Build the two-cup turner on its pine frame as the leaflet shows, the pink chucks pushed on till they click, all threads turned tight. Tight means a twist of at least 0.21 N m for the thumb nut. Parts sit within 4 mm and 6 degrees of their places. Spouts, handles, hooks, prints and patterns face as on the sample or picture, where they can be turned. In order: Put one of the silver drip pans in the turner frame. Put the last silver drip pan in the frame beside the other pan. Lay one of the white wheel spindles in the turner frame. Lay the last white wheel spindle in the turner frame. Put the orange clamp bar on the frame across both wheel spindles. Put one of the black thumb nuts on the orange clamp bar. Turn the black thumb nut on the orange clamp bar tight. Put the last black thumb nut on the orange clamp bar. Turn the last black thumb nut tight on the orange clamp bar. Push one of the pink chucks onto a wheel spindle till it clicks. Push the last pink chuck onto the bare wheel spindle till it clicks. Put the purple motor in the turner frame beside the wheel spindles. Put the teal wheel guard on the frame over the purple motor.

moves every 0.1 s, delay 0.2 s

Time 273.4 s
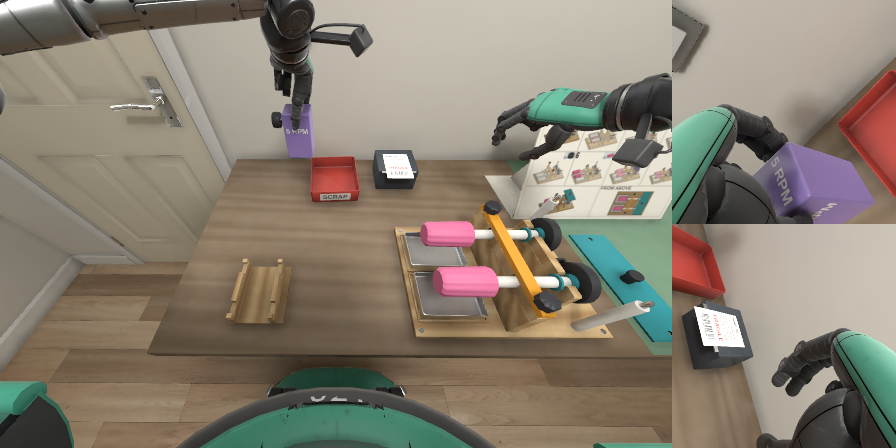C552 R589564349507591540431475568041t515519624i524575626m506575626r490540566l478539560e628531235 L481558368479598501496500400044t515484624i524424625m506424625r490458556l478459551e420511294 E500546

L505505496
hold
hold
hold
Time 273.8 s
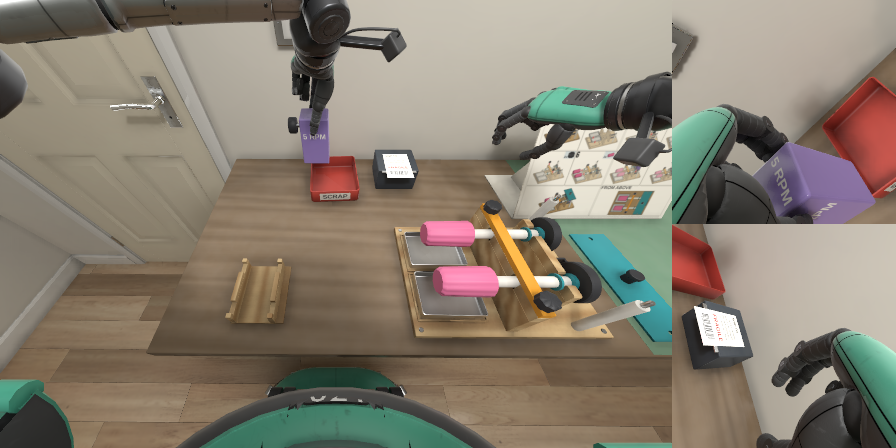C552 R589564349507591540431475568041t515519624i524575626m506575626r490540566l478539560e628531234 L489559363478598500499500400044t515484624i524424625m506424625r490458556l478459551e425509295 E500546

hold
B499498500
B498495500
B496491500
B495487500
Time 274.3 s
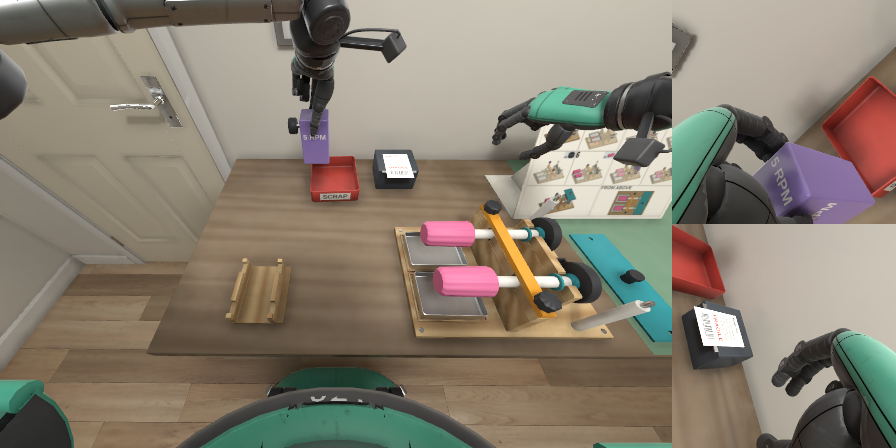C552 R589564349507591540431475568041t515519624i524575626m506575626r490540566l478539560e628531234 L489559363478598500499500400044t515484624i524424625m506424625r490458556l478459551e425509295 E500546

B493483500
B492480500
B490476501
B489473501
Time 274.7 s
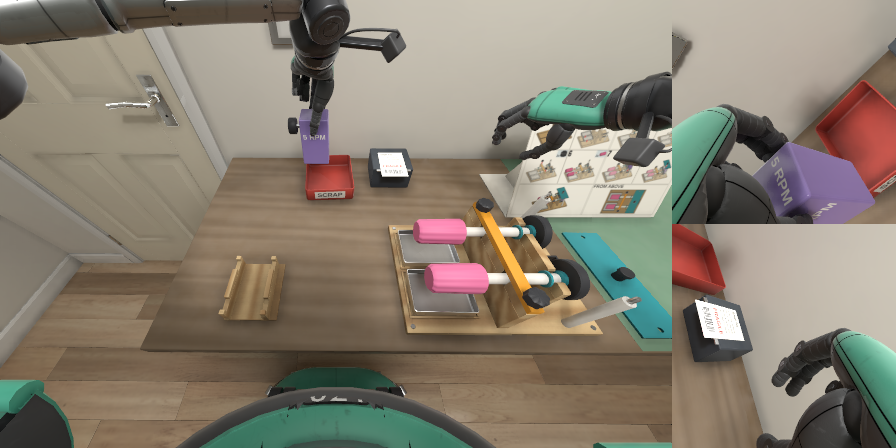C552 R589564349507591540431475568041t515519624i524575626m506575626r490540566l478539560e628531234 L489559363478598500499500400044t515484624i524424625m506424625r490458556l478459551e425509295 E500546

B488469500
B487467500
B485463500
B484461501
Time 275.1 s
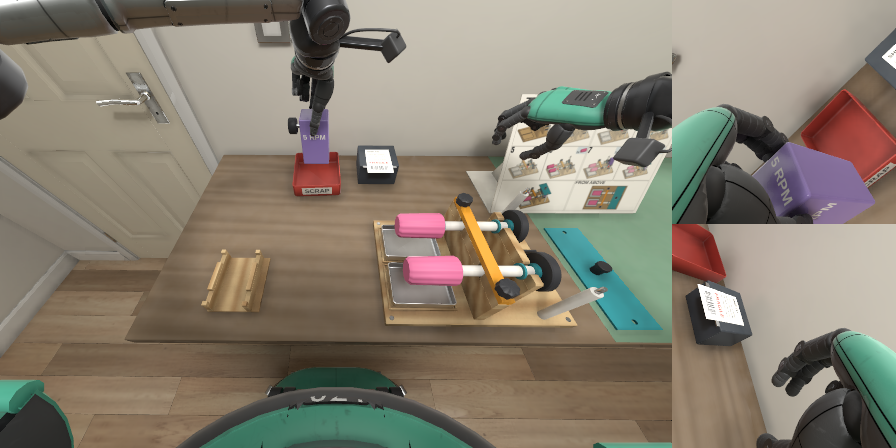C552 R589564349507591540431475568041t515519624i524575626m506575626r490540566l478539560e628531234 L489559363478598500499500400044t515484624i524424625m506424625r490458556l478459551e425509295 E500546

B483458500
B482457501
B481455500
B481453501
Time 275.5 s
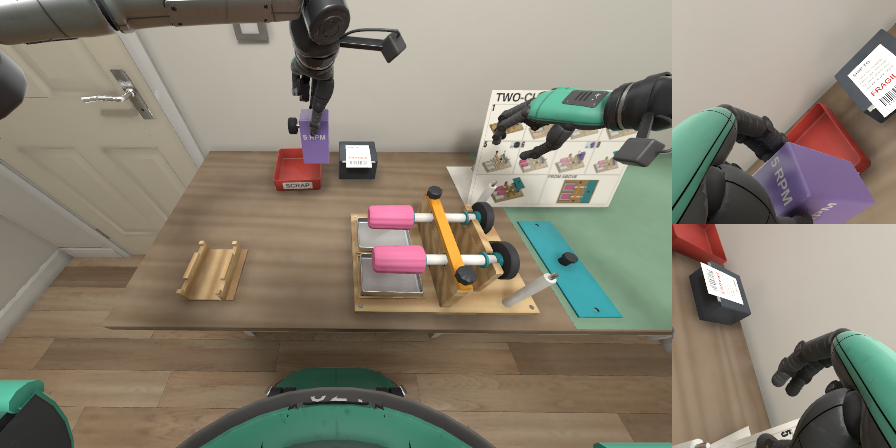C552 R589564349507591540431475568041t515519624i524575626m506575626r490540566l478539560e628531234 L489559363478598500499500400044t515484624i524424625m506424625r490458556l478459551e425509295 E500546

B480451500
B480450501
B479449500
B479449501
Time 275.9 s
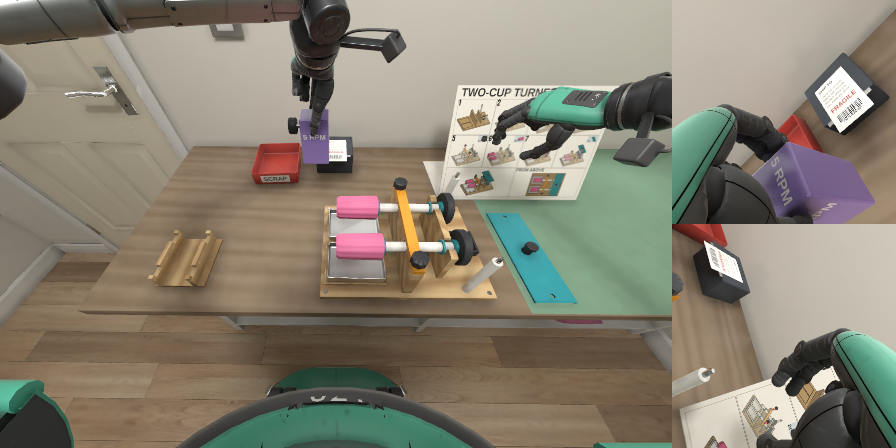C552 R589564349507591540431475568041t515519624i524575626m506575626r490540566l478539560e628531234 L489559363478598500499500400044t515484624i524424625m506424625r490458556l478459551e425509295 E500546

B479449501
B480449501
B480449500
B479449500
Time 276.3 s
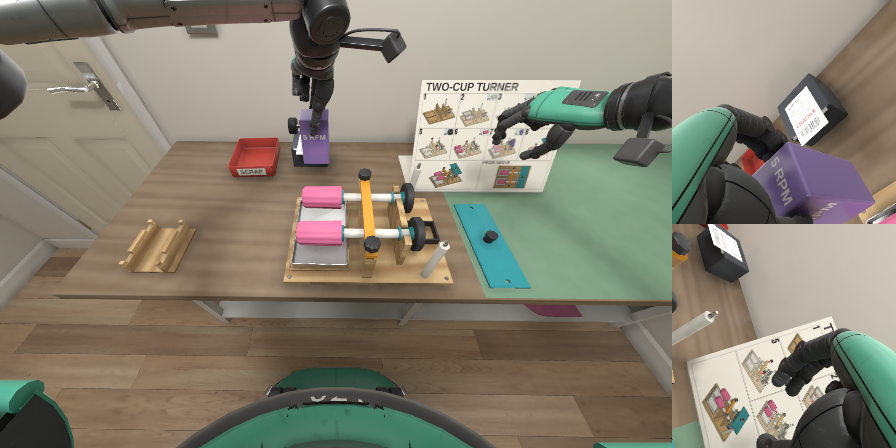C552 R589564349507591540431475568041t515519624i524575626m506575626r490540566l478539560e628531235 L488559363478598500499500400044t515484624i524424625m506424625r490458556l478459551e424510295 E500546

B479450500
B480451501
B481454501
B482455501
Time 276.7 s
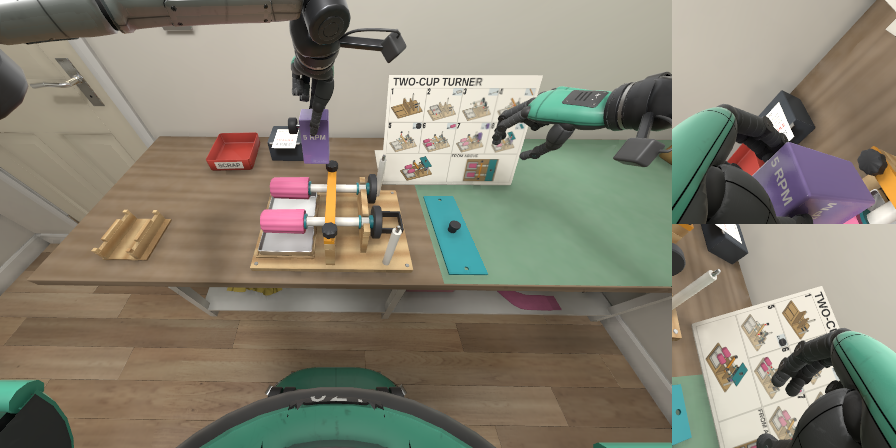C552 R589564349507591540431475568041t515519624i524575626m506575626r490540566l478539560e628531234 L488559363478598500499500400044t515484624i524424625m506424625r490458556l478459551e424509294 E500546

B483457500
B484459500
B484462500
B485465500
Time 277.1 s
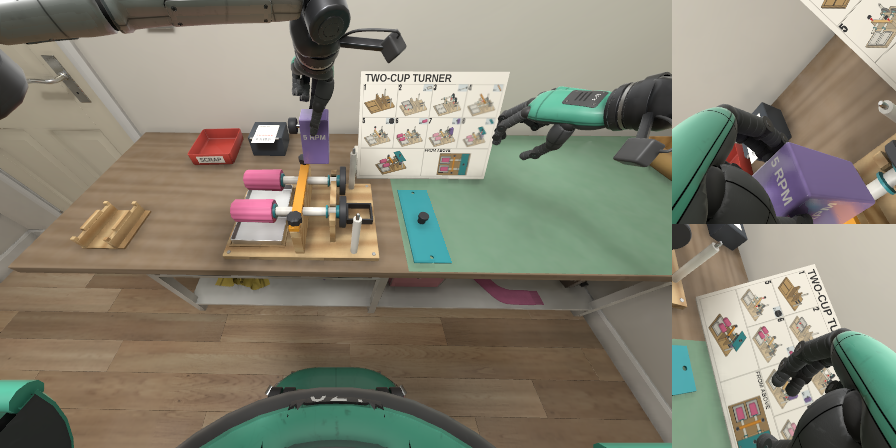C552 R589564349507591540431475568041t515519624i524575626m506575626r490540566l478539560e628531235 L489559363478598500499500400044t515484624i524424625m506424625r490458556l478459551e425509295 E500546

B487468500
B489471501
B490474501
B491477500
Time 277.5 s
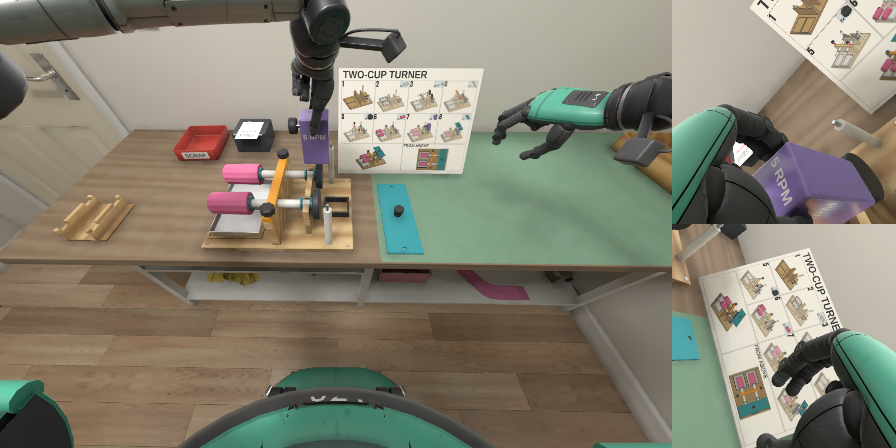C552 R589564349507591541431475568041t515519624i524575626m506575626r490540566l478539560e628531235 L488559363478598500499500400044t515484624i524424625m506424625r490458556l478459551e424510295 E500546

B492481500
B493485500
B495489500
B497492500
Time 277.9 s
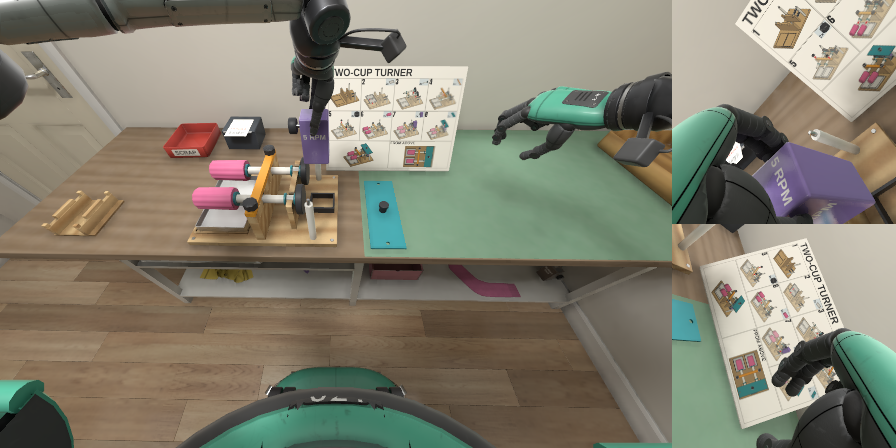C552 R589564349507591540431475568041t515519624i524575626m506575626r490540566l478539560e628531234 L488559363478598500499500400044t515484624i524424625m506424625r490458556l478459551e424509295 E500546

hold
hold
hold
hold
